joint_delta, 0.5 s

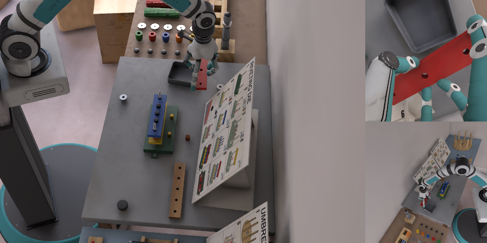R joints 7 41 92 0 46 14, 643 -69 92, 1 0 -100, 94 -35 1, 41, tips 0 -31 147, 92 -31 144, 14 23 146, -15 23 146, -95 -31 142. Torso joints 686. Base. Camera 191 -1216 1346, 19 59 -79, 95 -31 0

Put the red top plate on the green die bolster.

R590342684500482422485t500523488i497502502m498481492r503482492l504502502 B500500500
